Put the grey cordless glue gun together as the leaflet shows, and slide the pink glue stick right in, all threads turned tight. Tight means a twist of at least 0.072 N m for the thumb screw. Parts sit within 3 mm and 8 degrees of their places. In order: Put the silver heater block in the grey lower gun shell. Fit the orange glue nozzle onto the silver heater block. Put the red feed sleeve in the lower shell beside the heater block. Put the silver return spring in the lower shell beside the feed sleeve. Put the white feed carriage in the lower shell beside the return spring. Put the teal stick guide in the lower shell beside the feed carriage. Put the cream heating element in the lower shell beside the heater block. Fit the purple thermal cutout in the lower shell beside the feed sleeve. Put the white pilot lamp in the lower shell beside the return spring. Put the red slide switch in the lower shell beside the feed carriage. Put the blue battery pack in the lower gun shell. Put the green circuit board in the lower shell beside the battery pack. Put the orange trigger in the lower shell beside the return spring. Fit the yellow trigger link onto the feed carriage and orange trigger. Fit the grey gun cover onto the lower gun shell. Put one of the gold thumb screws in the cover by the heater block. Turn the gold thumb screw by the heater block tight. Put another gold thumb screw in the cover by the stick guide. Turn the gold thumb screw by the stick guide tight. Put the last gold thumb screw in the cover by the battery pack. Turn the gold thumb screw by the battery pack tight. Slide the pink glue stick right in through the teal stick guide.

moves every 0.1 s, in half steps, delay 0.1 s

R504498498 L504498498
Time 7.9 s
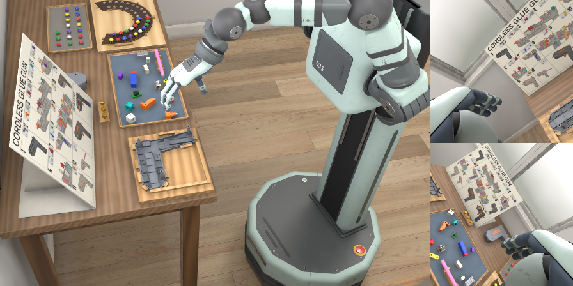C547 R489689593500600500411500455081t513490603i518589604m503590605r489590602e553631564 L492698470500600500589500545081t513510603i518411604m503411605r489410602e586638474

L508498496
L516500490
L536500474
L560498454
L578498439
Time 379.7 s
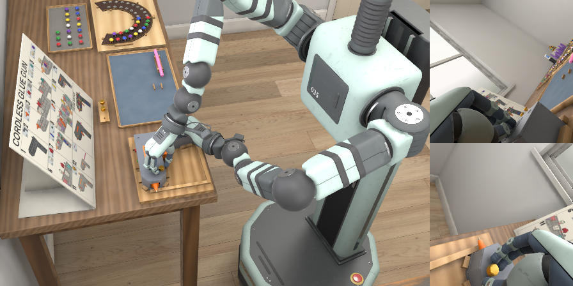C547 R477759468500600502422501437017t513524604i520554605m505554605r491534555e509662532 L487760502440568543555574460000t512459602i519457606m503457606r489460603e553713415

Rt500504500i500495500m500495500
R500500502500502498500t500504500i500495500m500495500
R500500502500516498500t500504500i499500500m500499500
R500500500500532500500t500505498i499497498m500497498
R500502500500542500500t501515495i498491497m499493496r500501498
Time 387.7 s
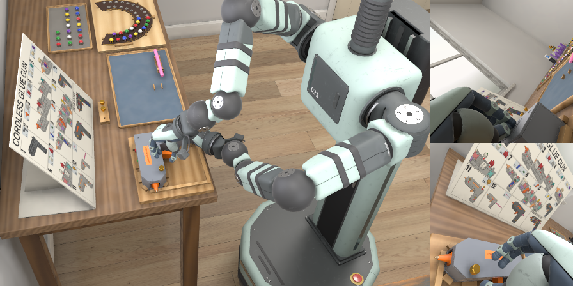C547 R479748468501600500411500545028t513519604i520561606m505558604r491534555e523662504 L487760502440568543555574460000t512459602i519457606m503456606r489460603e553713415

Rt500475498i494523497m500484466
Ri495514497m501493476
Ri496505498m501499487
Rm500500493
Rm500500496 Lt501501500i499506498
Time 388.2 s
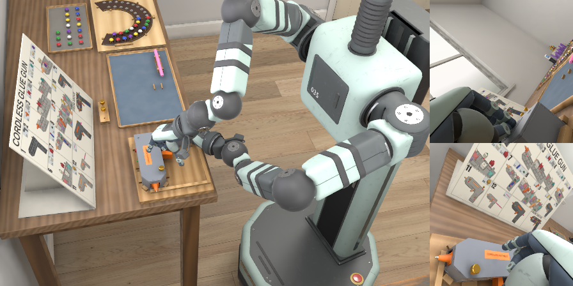C547 R479748468501600500411500545059t513491604i513588604m505537566r491534555e523662504 L487760502440568543555574460000t512459602i519457606m503456606r489460603e553713415

R498500506500498500500t500507501i500498501
R492500512500496500500t500510501i500494501 Li498507498
R480500526500490500500t500512501i500491502
R460498552500480500500t500511500i500490500
R443498576500470500500t500511500i500490500
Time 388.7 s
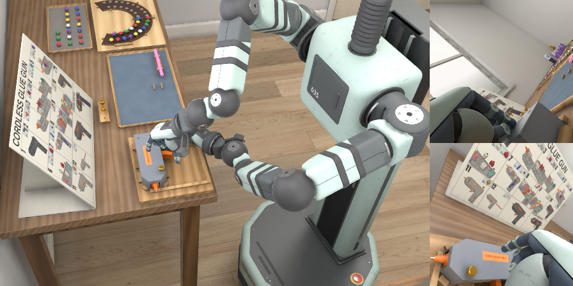C547 R478748471501600501409500542048t513499604i513583605m505537562r491534555e522661506 L487760502440568543555574460000t512459601i519458606m503457606r489460603e553713416

R433498590498466500500t500512500i500490500 Lt502500501
R431500592498464500500t500512500i500490500
R429500591500462500500t500512500i500489500
R429498591500462500500i500489500
R429498593500464500500t500498500i500497500
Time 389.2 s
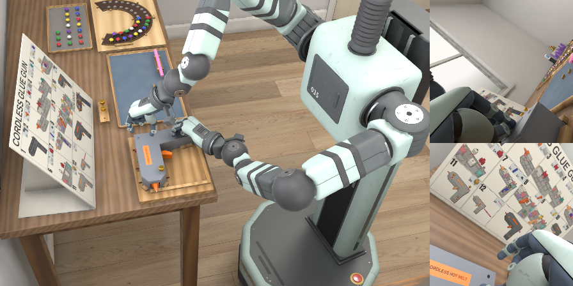C547 R461748492501600501401501513022t513517605i513566605m505537562r491534555e513655531 L488760502440568543555574460000t511459602i518458606m503456606r489460603e553713415

R429498593500464500500t500506498i500491498m500500499r500500499
R429500593500464500500t499500500i500498500m500500501r501500500
R429500593500462500500t499500500i500499500m500500501
R431500592500462502500t501509498i501491498m500500499r500500499e493536584
R433508588500464502500t500501500i499499500m500501500r500500501
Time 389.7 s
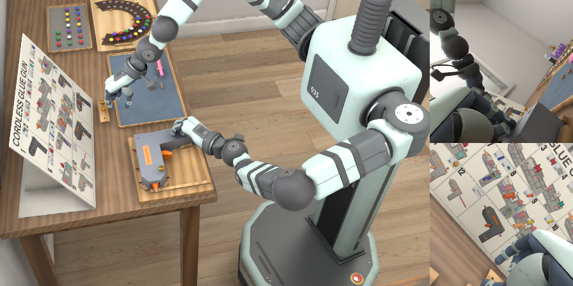C547 R443748516502600500402502480015t512520604i513559605m505536563r492534555e510659558 L487760502440568543555574460000t511458602i518458606m503456606r489460603e553713415

R439528582500466500500t500504500i500497500r499500500
R450540568502472500500t499496501i499504501m500500501r500500501
R470538542502484500500i500501501
R488524516500492500500
R498510502t500499500
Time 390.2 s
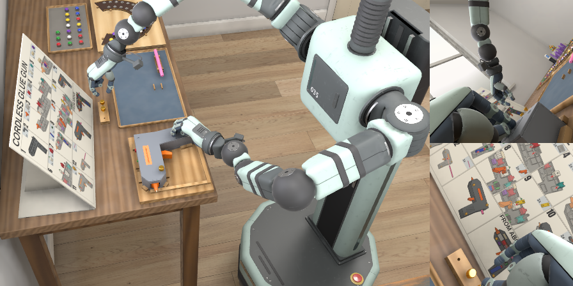C547 R430755534502600501411502455012t512522604i513557605m505537563r492534555e507670569 L487760502440568543555574460000t511459602i518458605m503457606r489460602e553713415

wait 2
R502500500
hold
R500504496 L502512500
R498508490 L502502500
R498520486500498502500 L500482500
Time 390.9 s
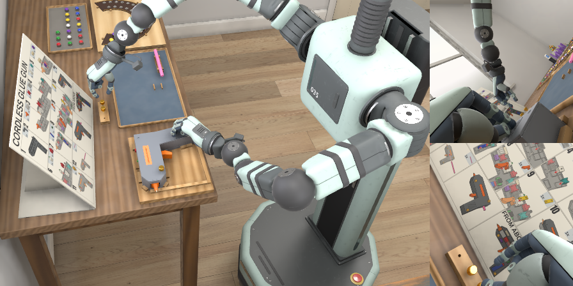C547 R429756535502600501411502454012t512522604i513557606m505537563r492534556e506671569 L487760502441568543555573460000t511459602i518458605m503457606r489460602e553713415

R500534486 L498456496
R502542490 L486448478496500494500t502499500i499503499m500502499r500497500
R504544496500498500500 L470460454492500488500t502498499m500502498
R504534498 L452480432488500484500t503497499i499504498m500503498
R502520500i499498499 L439492416484500480500t503495498i499506498e512448484
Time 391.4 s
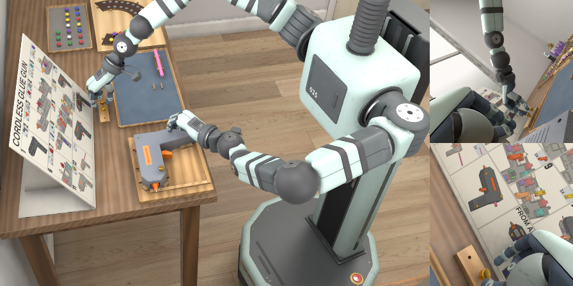C547 R428765532501600501412501453012t512522604i513557606m505537563r492534556e503676567 L484752498444573541559569457000t511461603i518458605m503458606r490460602e553701412

R502508498t500503501i500495500 L437504412484500478500t503493497i499508497m501504498e506464494
Rt500504500i500495500 L439516414484500478500t503492497e500482502
Rt500505500i500495500 L454522436488500482500t503497499i499506498m500503498
Rt500505500i501494500 L472518460492500490500t502502501i500501500m500502499r500499500
Rt500504500 L490510480496500496500t501502500
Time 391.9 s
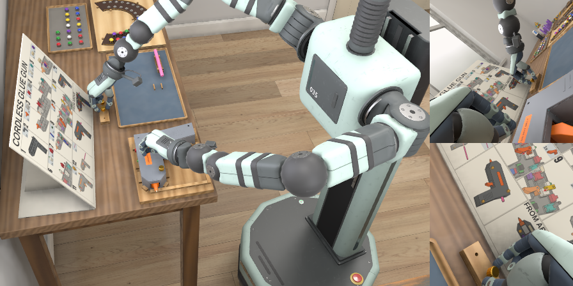C547 R428768532501600501412501453007t512525604i513552606m505537563r492534556e502678567 L469755477459586531569551449000t511460602i518459605m503458606r489459602e555693410

Rt500501499i500498499 Lt501502500
Rt501506498i501493497m500500499r500500499 Li500501500m500501500
Rt501512496i502488495m500500497r500500497
R502498500t501515495i502487495 L502500500t501501500
Rt502514495m500500497 Li500501500m500501499
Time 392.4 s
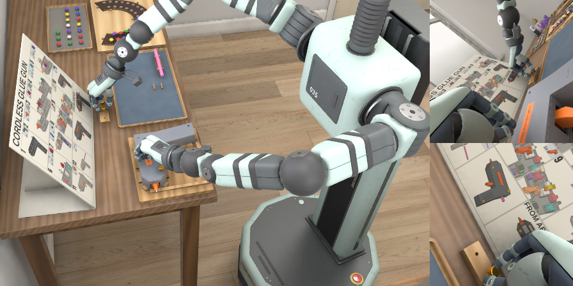C547 R428768532501600501412501453003t512527604i513549605m505537562r492534554e502678567 L467756474461587529570549448000t511462602i519458605m503458606r489458602e555693411

Rm500500497r500500498
Rt502513496r500500498
Rm500500497r500500498
hold
Rm500500497r500500498 Lt500501500
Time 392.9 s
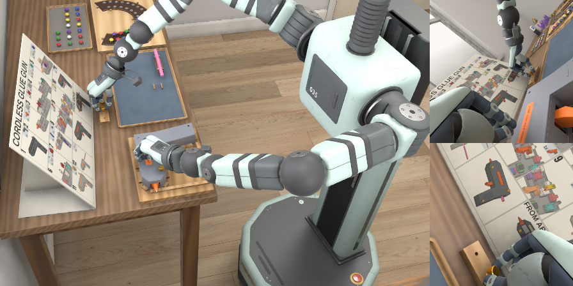C547 R428768532501600501412501453003t512527604i513549605m505537557r492534551e502678567 L467756474460587529570549448000t511462602i519458605m503458606r489458602e554694411

R504494498 L504498500
R506494498
Rm500501498r500501498
Lt500501500i501500500
hold
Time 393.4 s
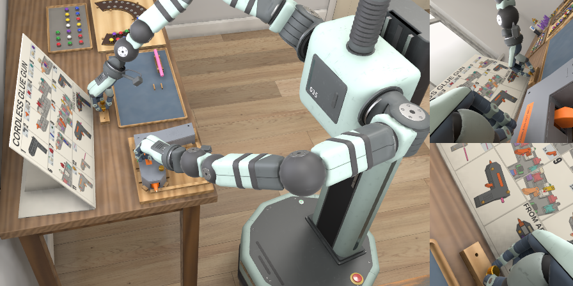C547 R429768532501600501412501453003t512528604i513549605m505538554r492535548e502677567 L467756475460587529570549448000t511463602i519459605m503458605r489458602e554693411

R502496500 L502500500
R502490500r500501499 L502502500
R504476500 L504508498
R504454498 L504512498500498502500
R504436496 L504514496
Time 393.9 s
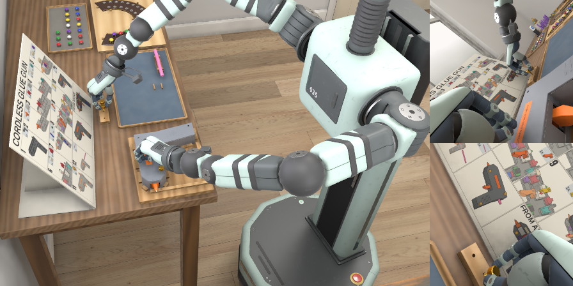C547 R429765532501600501412501453003t512528604i513549605m505538553r492536547e503676567 L467758474460587529570549448000t511463601i520459605m503458605r489458602e554694411

R510434490502494502500 L504512498502500502500
R520444480502484500500 L502510498
R538464456500466500500 L502508498500500500500t501498500i499501499m500501499
R554486436500448500500e504492500 L502512498i499504498m500503499
R565498422500438500500 Lt501498500
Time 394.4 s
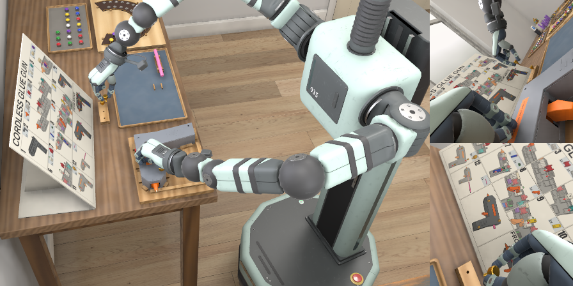C547 R434752526500600501421501438003t512528604i513549605m505538553r492536547e507667568 L467759474459586530570551449000t511462601i519460605m503458605r489458602e554696411

R569500418500434500500 L502514498i499503499
R571500413500432500500 Lt502498500
R571502415500434498500
R567508418500436498500 Lt503497500i498504498m501503499
R561512428500442500500
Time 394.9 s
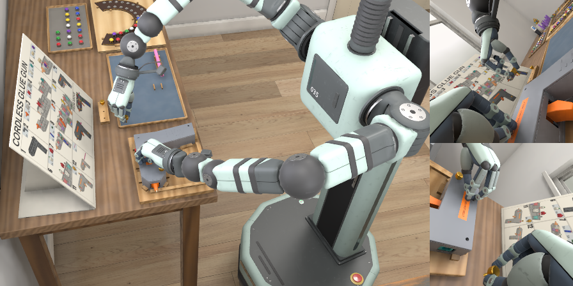C547 R452753505500600502469501405003t512528604i513549605m505538553r492536547e506666563 L467759474458586530569551449000t511461602i519460605m503458605r489458602e554697411

R542510450500460500500
R524506472500480498500 Li499505498
R510502490500492498500
hold
Lt502498500
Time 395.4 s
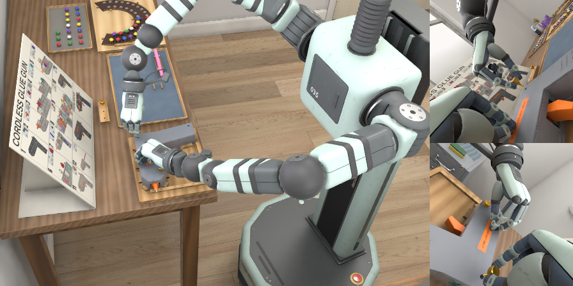C547 R459755495500600502495502400003t512528604i513549605m505538553r492536547e505667556 L467759474458586530569551449000t511461602i518459605m503458605r489458602e554697411

hold
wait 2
R498500500
R498502500
hold
hold
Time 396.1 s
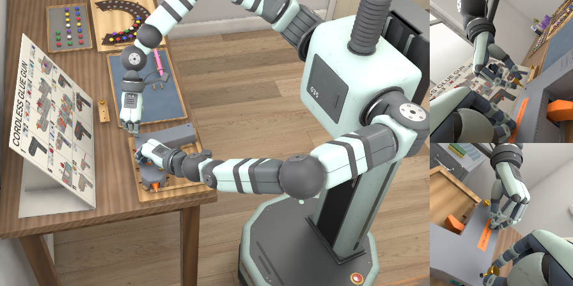C547 R459755496500600502494502400003t512528604i513549605m505538553r492536547e504667556 L467759474458586530569551449000t511460602i518459605m503458605r489458602e554697411

hold
hold
L502518498
hold
L502520498
hold
hold
L502522500
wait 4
R502504498
R502508498
R500510498
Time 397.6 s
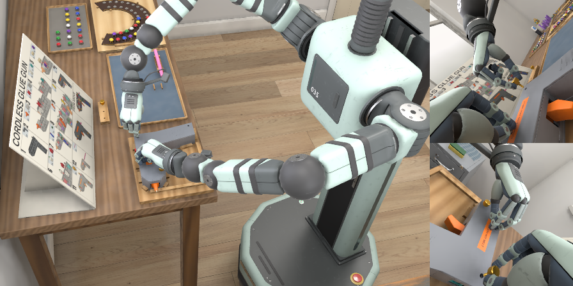C547 R459755495500600502494502400003t512528604i513549605m505538553r492536547e504667555 L467759474458586530569552450000t511460602i518459605m503458605r489458602e554697411

R500510500500500502500
R500506500
R500504500500500500500
hold
R500504500t503514496
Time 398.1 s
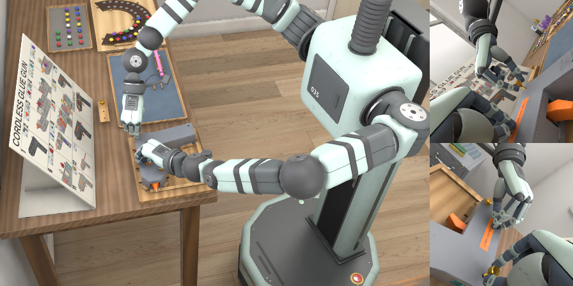C547 R459756495499600501494501400003t512528604i513549605m505538553r492536547e504668555 L467759474458586530569552450000t511460602i518459605m503458605r489458602e554697411

hold
R500500500
R500496500
R500494500
R500492500
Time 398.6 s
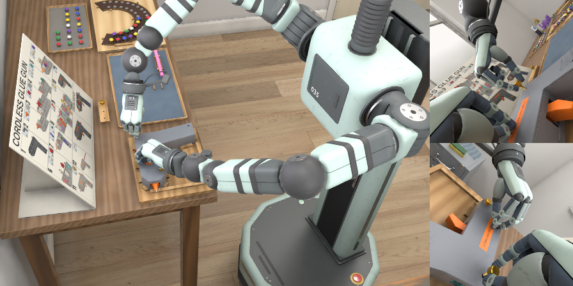C547 R459756495499600501494501400003t513528604i513549605m505538553r492536547e504668555 L467759474458586530569552450000t511460602i518459605m503458605r489458602e554697411

hold
hold
hold
R500500502498500500500
hold
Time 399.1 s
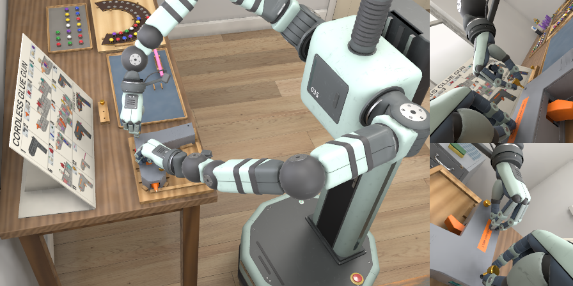C547 R459755495499600501494501400003t514528604i513549605m505538553r492536547e504667555 L467759474458586530569552450000t511460602i518459605m503458605r489458602e554697411

R500504502496500500500
R500506502
R500510502498500500500
R500510500
hold
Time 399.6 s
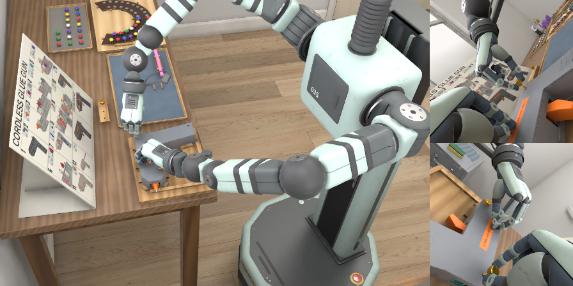C547 R459756496499600499494499400003t514528604i513549605m505538553r492536547e504668557 L467759474458586530569552450000t511460602i518459605m503458605r489458602e554697411

Rt501513495
hold
hold
R500504498
R498506498502498500500
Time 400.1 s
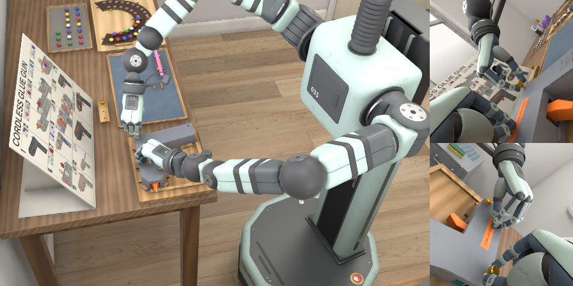C547 R459757496499600499494499400003t513528604i513549605m505538553r492536547e504669557 L467759474458586530569552450000t511460602i518459605m503458605r489458602e554697411

R498508498504496500500
R500508498504500500500t501512496i502489496
R500506500502520500500
R498502500500544500500e506492516
R498502500500574500500
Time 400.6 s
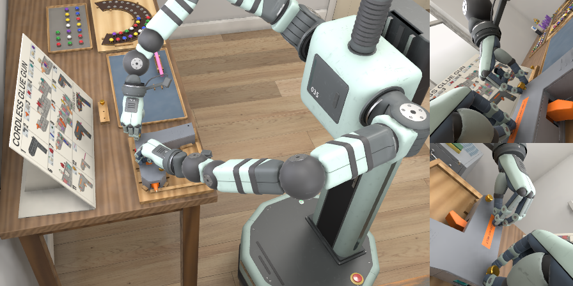C547 R459758495499600501486501401003t513527604i514548605m505538553r492536547e503669555 L467759474458586530569552450000t511460602i518459605m503458605r489458602e554697411

R498502500500596500500
R498502500500606500500
R498502500500608500500
R498502500500608500500
R498502500500608500500
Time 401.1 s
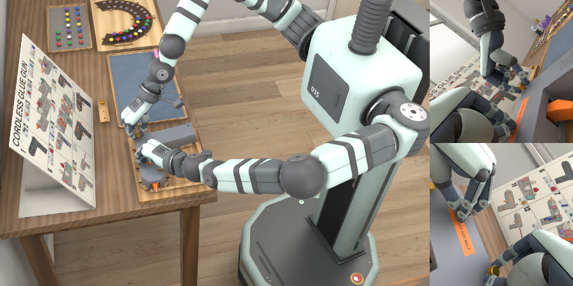C547 R459759496501600501415501447003t512527604i514548605m505538553r492536547e506662553 L467759474458586530569552450000t511460602i518459605m503458605r489458602e554697411

R498502500500608500500
R498502500500610500500
R498502500500610500500
R500502500500610500500
R500502502500610500500
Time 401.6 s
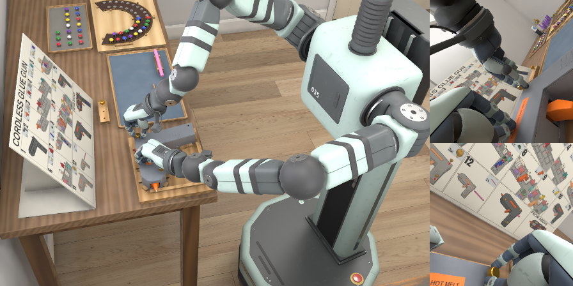C547 R458758496501600500408501540004t511526604i514547605m505538553r492536547e508664527 L467759474458586530569552450000t511460602i518459605m503458605r489458602e554697411

R502504502500608500500e525558394
R502504502500600498500t505514496i501492497e535562392
R502502500500594498500e537578400
R500502500500584500500e531598418
R500502498498574500500e524594440
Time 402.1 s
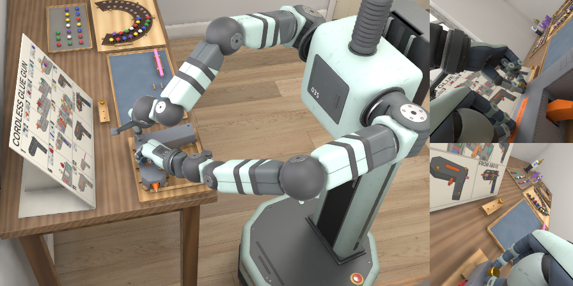C547 R458758497500600500474500597004t511526604i514548605m505538553r492536547e515679503 L467759474458585530569552450000t511460602i518459605m503457605r489458602e554697411

R500502496498568500500e514582464
R500502496498574498500e496564492
R500502496498588498500
R502502500498594498500t505511497i502488496
R502502500500578498500e460552552 L500522500
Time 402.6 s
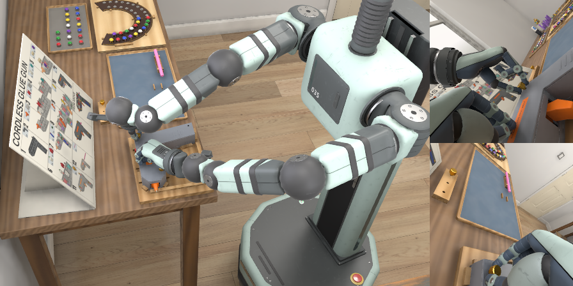C547 R458758496498600499544501590002t511529604i513551605m505538553r492536547e516698497 L467759474458585530569552450000t511460602i518459605m503457605r489458602e554697411

R502502500500554496500
R502502500498528496500e484512526
R502502502498508498500
hold
hold
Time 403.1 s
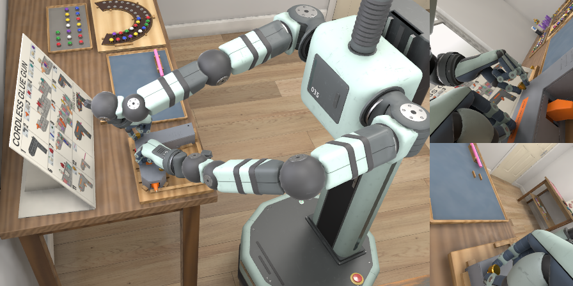C547 R459758496499600500571501570003t513529604i513550605m505538553r492536547e509704504 L467759474458586530569552450000t511460602i518459605m503458605r489458602e554697411

Rt502510497i501490497
Rt501502499i501499500m500498506
Rt500488502i501515502m499501527r500499502
Rt499469501i503530501m498524547r500499504
Rt499464499i505534499m499544543r500499504
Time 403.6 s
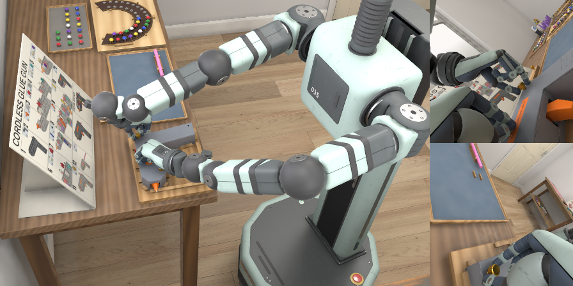C547 R459758495499600500571501570010t514523605i514556606m505535571r492535548e509704504 L467759474458586530569552450000t511460602i518459605m503458605r489458602e554697411

Rt499473497i505527497m501550524r500499505
Ri504513497m502533506r500499505
Rt500494499r500499504 Li500505498
Rm501510499
Rm500507499
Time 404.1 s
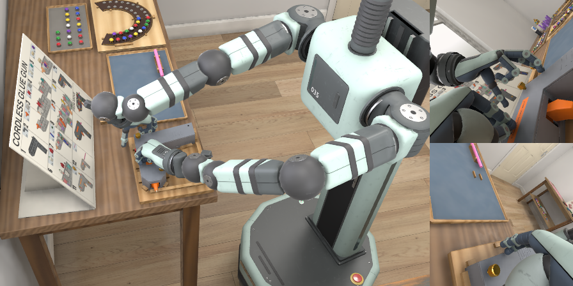C547 R459758495499600500571501570081t512489603i519589604m505588605r492534555e509704504 L467759474458586530569552450000t511460602i519459605m503458605r489458602e554697411

hold
Rt500503501i500494501m500496500 Li498505498
Rt500506501i500491501m500490501
Rt500509501i500489501m500488501
Rt500510500i500490500m499500500
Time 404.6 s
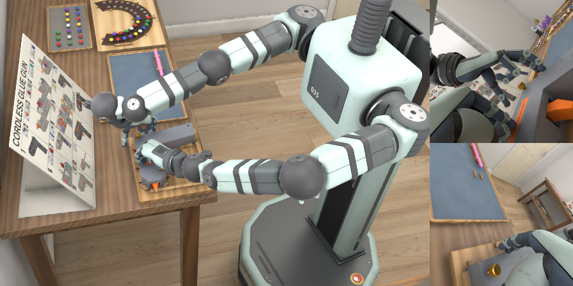C547 R459758496499600500571501571078t513494604i519581605m506588605r492533555e509704504 L467759474458586530569552449000t511460602i518459605m503458605r489458602e554697411

Rt500510500i500489500
Rt500511500i500489500m499502500
Rt500511500i500489500
Rt500512500i500489500
Rt500512500i500500499
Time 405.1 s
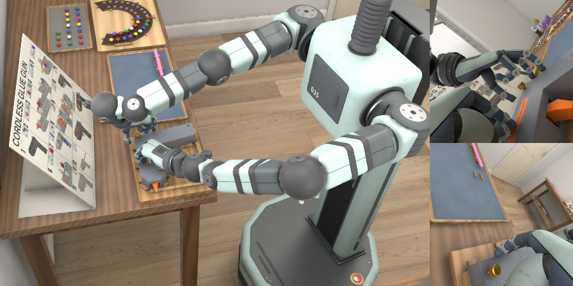C547 R459758496499600500571501571055t513510604i520566606m506589605r492533555e509704504 L467759474458586530569552449000t511460602i518459605m503458605r489458602e554697411

Rt500510500i500502499
Rt500498500i500497500m500498501
Rt500500499i499493500m500495501r500501499
Rt501504499i499491499m499493501r500500497
Rm499493501
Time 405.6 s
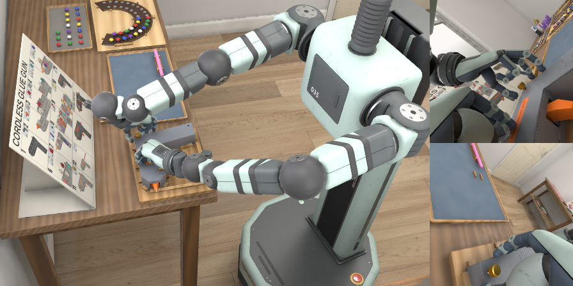C547 R459758496499600500571501571046t513517604i520564606m506588606r492534555e509704504 L467759474458586530569552449000t511460602i518459605m503458605r489458602e554697411

Rr500500498
Rr500500498
Rm499496500r500500498
Rr500500498
Rr500500498
Rr500500498
Rr500501498
